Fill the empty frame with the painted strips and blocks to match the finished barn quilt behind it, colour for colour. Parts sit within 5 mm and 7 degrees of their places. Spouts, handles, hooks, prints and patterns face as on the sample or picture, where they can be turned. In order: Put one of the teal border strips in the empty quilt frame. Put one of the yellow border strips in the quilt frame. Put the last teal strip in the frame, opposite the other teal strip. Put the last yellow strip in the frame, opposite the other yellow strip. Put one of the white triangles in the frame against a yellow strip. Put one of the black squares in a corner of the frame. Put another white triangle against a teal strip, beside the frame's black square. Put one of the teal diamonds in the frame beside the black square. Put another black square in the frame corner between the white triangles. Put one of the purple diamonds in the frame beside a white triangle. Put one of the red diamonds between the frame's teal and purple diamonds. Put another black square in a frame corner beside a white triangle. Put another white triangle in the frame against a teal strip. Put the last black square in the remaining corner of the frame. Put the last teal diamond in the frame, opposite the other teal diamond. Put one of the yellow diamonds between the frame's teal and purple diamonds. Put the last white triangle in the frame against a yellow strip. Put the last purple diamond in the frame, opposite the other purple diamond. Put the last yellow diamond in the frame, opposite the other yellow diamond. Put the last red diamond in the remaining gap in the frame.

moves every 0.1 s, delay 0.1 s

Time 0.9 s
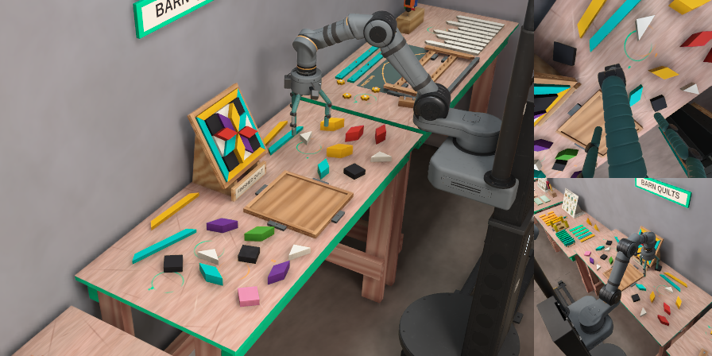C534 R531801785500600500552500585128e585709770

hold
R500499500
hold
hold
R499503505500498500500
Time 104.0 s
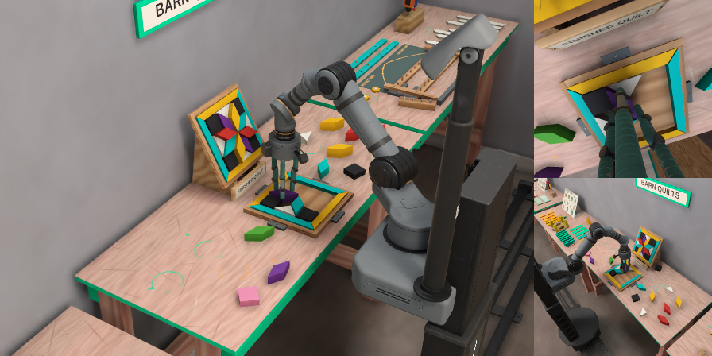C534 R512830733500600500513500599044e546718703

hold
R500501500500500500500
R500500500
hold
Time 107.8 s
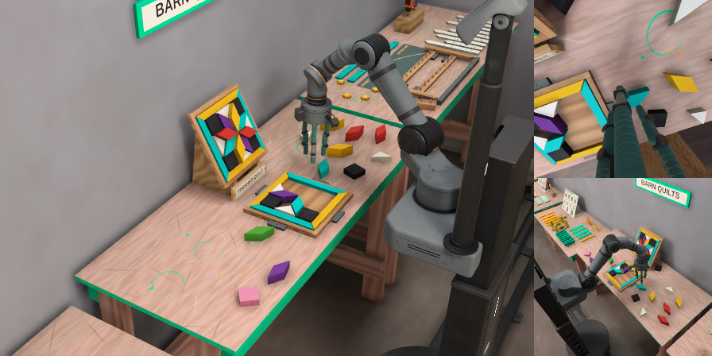C534 R541822779500600500514500599053e577715746

B500433500
B501437500
B501442500
B500447499
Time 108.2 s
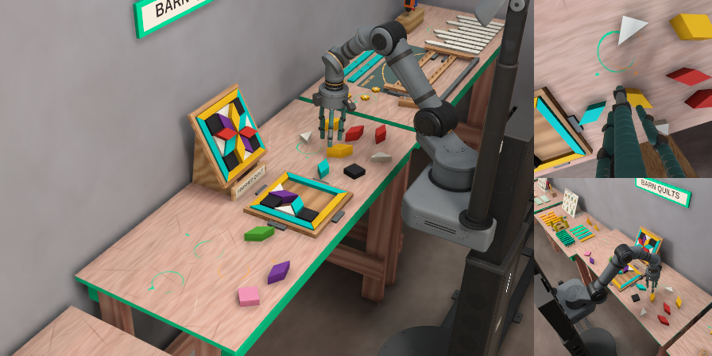C534 R556822804500600500514500599053e592715771

B500453500
B501461500
B501469500
B500478500
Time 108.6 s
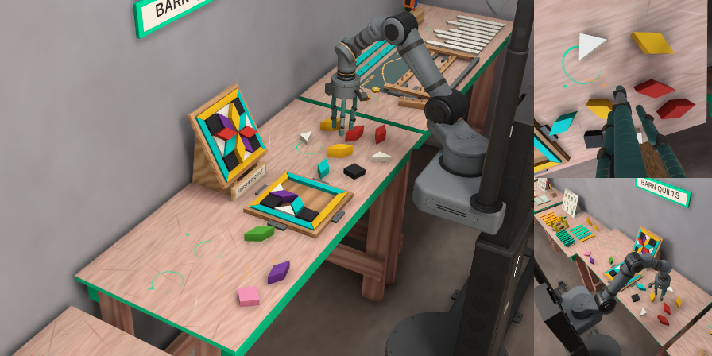C534 R567822822500600500514500599053e603715789

B500488500
hold
hold
hold
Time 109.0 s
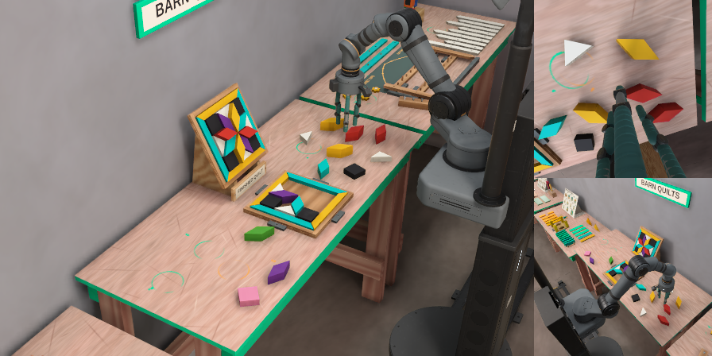C534 R570822827500600500514500599053e606715795

hold
hold
hold
hold
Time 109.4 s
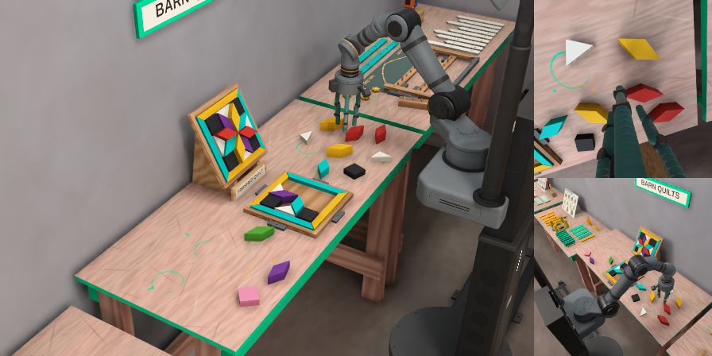C534 R570822827500600500514500599053e606715794

R503501503500501500504
R507502506500503500500
R512504512500506500500
R516505515500508500500
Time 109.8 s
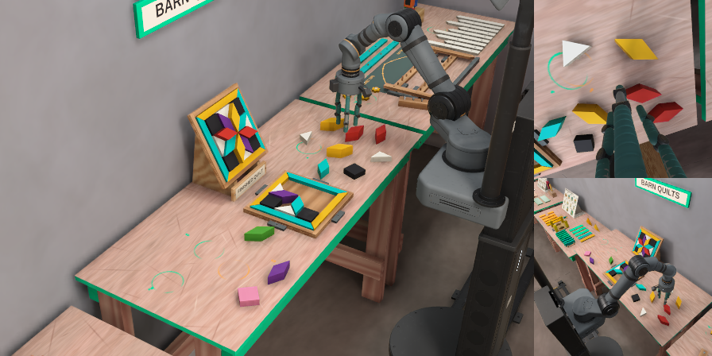C534 R571823828500600500516500599057e607715795

R517505516500508500500
R515504514500507500500
R511503510500505500500
R507502506500503500500
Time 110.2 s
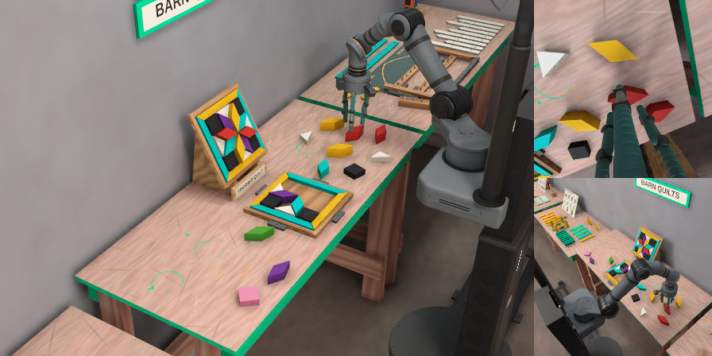C534 R578825834500600500527500596057e610716799

R503501503
R501500501501501500500
R500500500
hold
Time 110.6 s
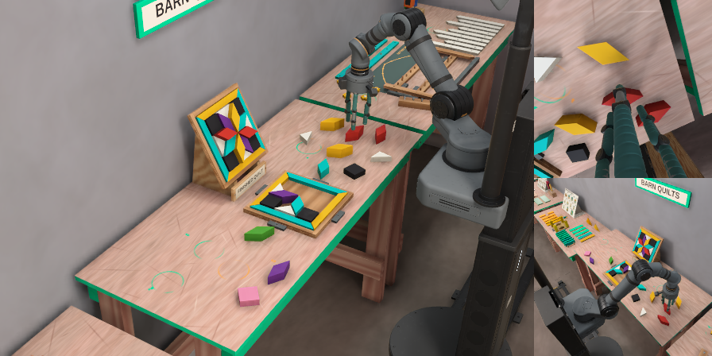C534 R580825836500600500531500595057e611717800

R500501500
R500505499
R501509497499501500500
R501511497
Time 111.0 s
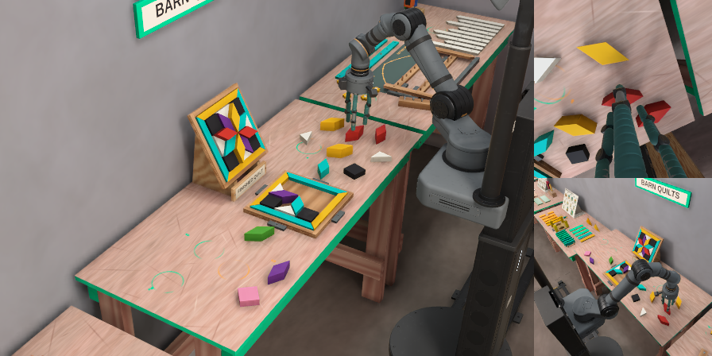C534 R580826836500600500531500595057e611717800

R501512499500501500483
R500509499
hold
R499501500
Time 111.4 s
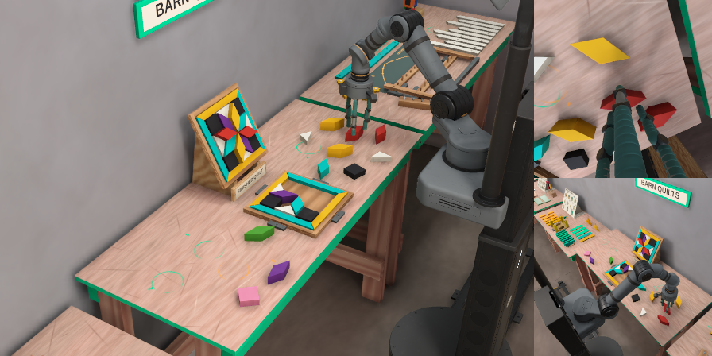C534 R580831835500600500532500595051e610719802

hold
hold
R500500500500500500494
hold
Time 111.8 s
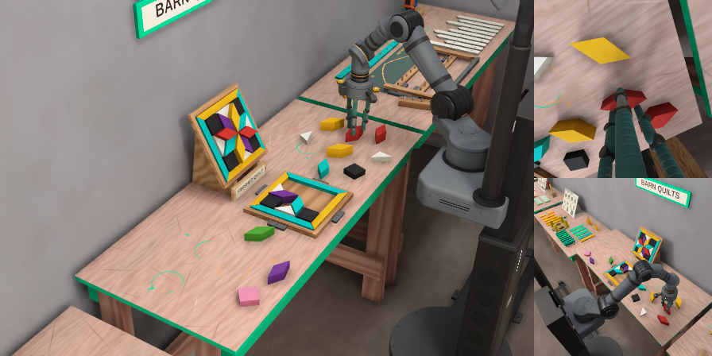C534 R580831835500600500532500595044e610719802

hold
R500494500
R500487500
R500476500
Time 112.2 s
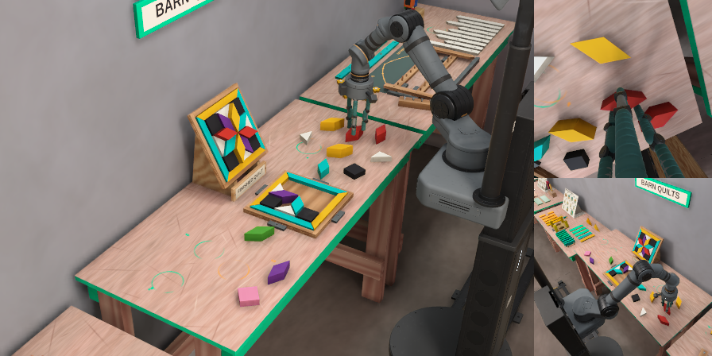C534 R580830835500600500532500595044e610718801

R499469499
R496471492
R490479482
R482487469
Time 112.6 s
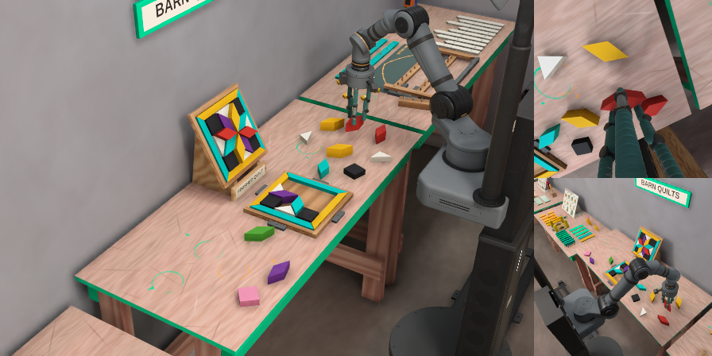C534 R580818834500600500532500595044e613713797

R476493458500501499500
R474497453
R473499451
R473499451499501500500
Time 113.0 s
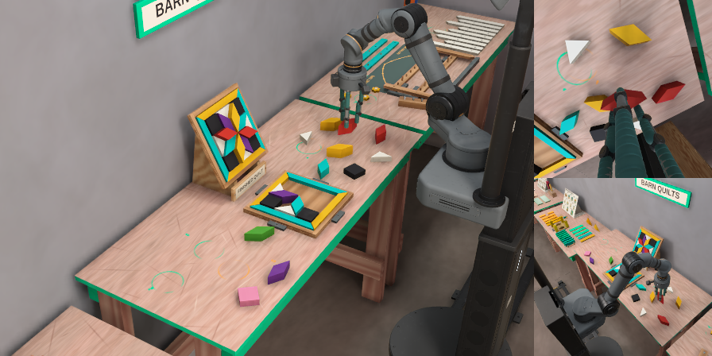C534 R570815818500600501533499594044e608708786

R473500452
R473500452499501500500
R473500451499501500500
R473500451
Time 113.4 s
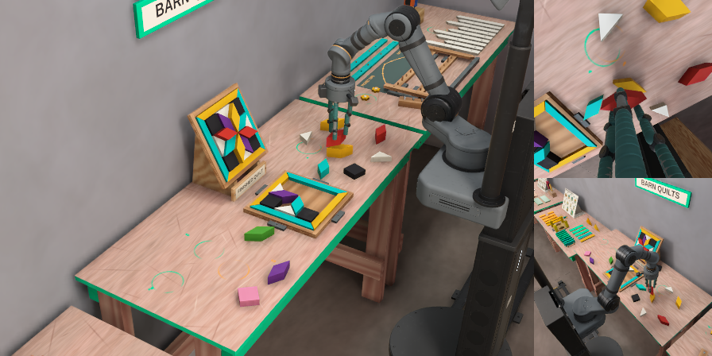C534 R559815797501600500534499594044e601706775

R473500451500501501500
R473500452500502501500
R473500452
R473500451499501500500
